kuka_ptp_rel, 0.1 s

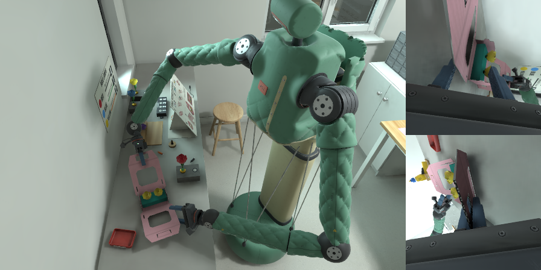R joints 41 65 -72 96 127 -41 4, 679 -335 99, 14 79 -60, -10 -59 -80, 2. L joints 17 36 -57 104 23 -13 81, 666 4 53, 60 -73 -33, -8 -46 88, 60. Torso joints 913. Base. Camera 884 675 1244, -36 -62 -69, -86 51 -1

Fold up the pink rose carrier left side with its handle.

R: PTP_REL {A1 2.89, A2 0.08, A3 -2.59, A4 1.30, A5 -4.22, A6 0.24, A7 5.12}
R: GRIP(0.0)
